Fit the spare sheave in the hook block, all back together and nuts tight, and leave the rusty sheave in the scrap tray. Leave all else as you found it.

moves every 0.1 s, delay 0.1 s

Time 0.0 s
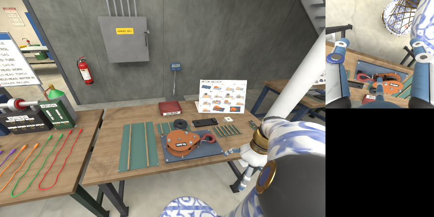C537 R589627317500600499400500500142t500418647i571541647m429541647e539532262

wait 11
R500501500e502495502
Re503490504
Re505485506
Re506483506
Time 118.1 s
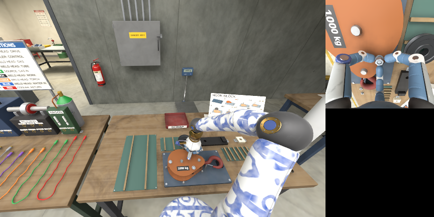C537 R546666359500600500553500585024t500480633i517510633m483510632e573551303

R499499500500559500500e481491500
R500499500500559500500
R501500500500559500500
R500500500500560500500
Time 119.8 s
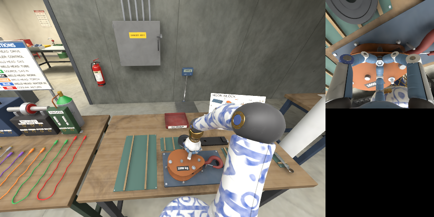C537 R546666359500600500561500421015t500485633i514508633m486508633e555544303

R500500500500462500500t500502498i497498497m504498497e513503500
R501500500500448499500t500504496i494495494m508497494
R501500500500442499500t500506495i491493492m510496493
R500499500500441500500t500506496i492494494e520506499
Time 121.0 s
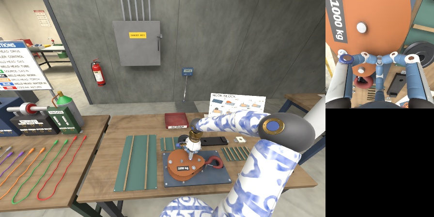C537 R546666359500600500517500599012t500485632i512506632m488507632e576552303

R501499500500441499500e523517501
R501499500500441500500
R501499500500440500500
R501499500500441499500i491494494e520519501
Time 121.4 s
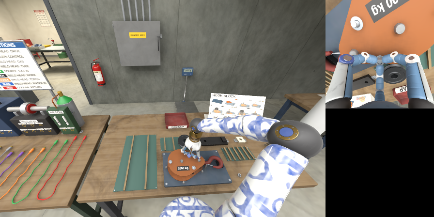C537 R546666359500600500434500575012t500486632i513507632m488507632e586559303

R501499500500440499500
R502499500500441500500
R501498499500441500500e516519502
R501498499500440499500
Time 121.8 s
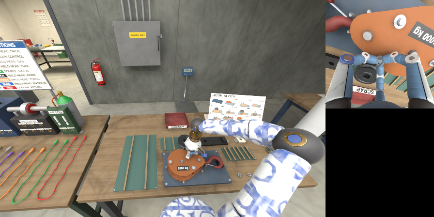C537 R546665360500600501400500496012t500487632i513507633m488508632e594567304

R501498500500440499500e514520502
R501499500500440499500
R501499500500440500500
R501499499500444500500e510519502
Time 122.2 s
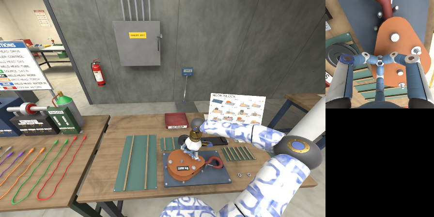C537 R546665360500600501440500420012t500487632i512507632m488508632e600576305

R501499499500466499500
R500500499500488499500
R499500500500498500500t500504498i493495494m505496497
Rt500503499i494496496m504497498
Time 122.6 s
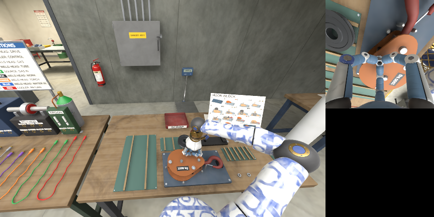C537 R546664359500600501489501401012t500486632i512506632m488508631e603581305

hold
Rt500503498
R500495500
R501489499500501500500
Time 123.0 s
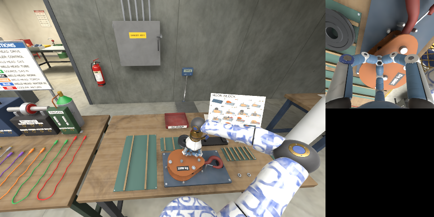C537 R546664360500600500490500401012t500485632i512506632m487507632e603581305

R508485497500506500500
R519485495499513500500
R534491493500522500500
R546497491500531500500e514494465
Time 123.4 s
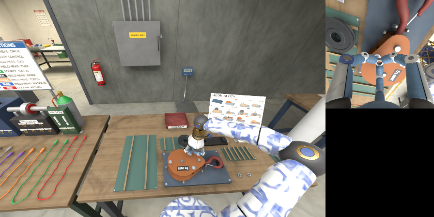C537 R550659358500600500480500402012t500485632i512506632m487507632e604577300

R553500488500536500500
R556500488499537500500t500505497i493496495m506496496
R556500488499538500500i492496494m507496496
R556500488500538500500t500506496m507496495e505495468
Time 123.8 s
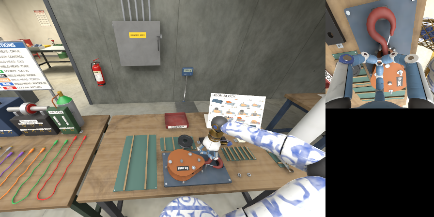C537 R571658354500600500435500424012t500485632i512506632m487507632e609574285

R555499488500537500500e505497471
R556499488500537499500i493495495e502496476
R555500488499537499500e500496480
R556500488499538500500e500498483
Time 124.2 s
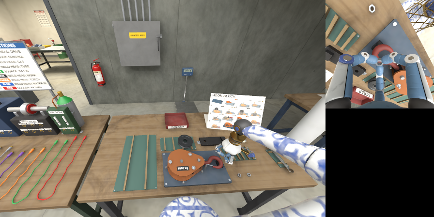C537 R595658349499600501405499470012t500486632i512506632m487507632e611572272

R557500488500538500500e500499486
R556500488500537499500e501500490
R556499488500538499500e502502494
R555500488500538499500e503504497
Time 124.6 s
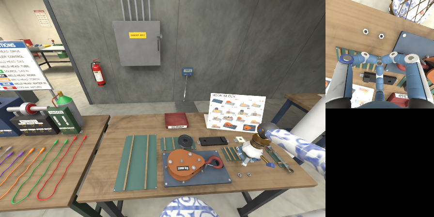C537 R620658343499600500404499527012t500486632i512506632m488507632e611572266

R551507489500539499500e504507501
R545514491500540499500e505510505
R532524494500538500500
R518533497500535500500
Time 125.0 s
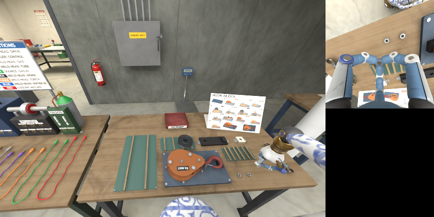C537 R642661338499600500435499576012t500486632i512506632m488507632e613576265

R507537499500530499500
R502536500500525499500
R500534501500521499500e506513507
R500530501500518499500
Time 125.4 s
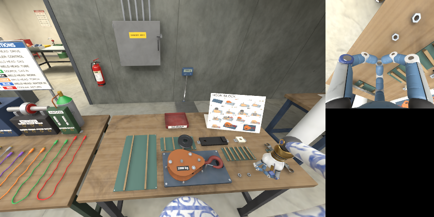C537 R647676337499600500476500597012t500486632i512506632m488507631e616581269

R499522500500511500500
R499514500
Rt500505497i494497496m505496497
R500501500t500504498i495498497m504497498
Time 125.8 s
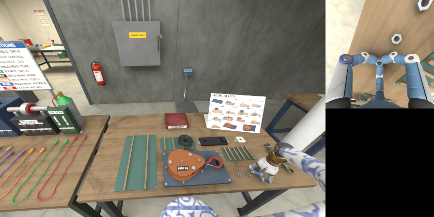C537 R647687337499600500493500600012t500486632i512506632m488507631e617585272

hold
Ri495497497m504497497
Rt500503499i496498498m503497498
Rt500501499i499499499m501499499
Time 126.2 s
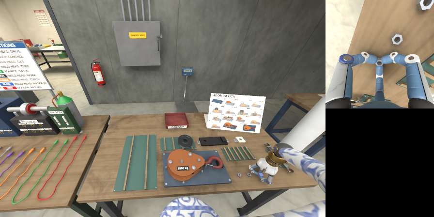C537 R647687337500600500493500600012t500485632i512506632m487507632e617586272

R500499500t500499500i501500500m500501500
Ri501501500m499501500
R500498500t500498500i502501500m499501500
Rt500498500m498501500
